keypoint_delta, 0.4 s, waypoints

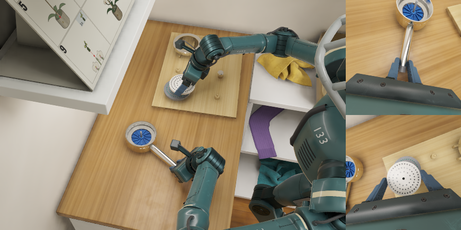R 32 988 895, -40 91 14, 31 -1 95, 88. L 11 1056 602, -42 81 40, 69 0 73, 22. Base. Camera 1077, 0 80 61, 100 0 0

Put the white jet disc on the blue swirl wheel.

R411501389528499472460500463 L500500500485500484515500516 B500500500
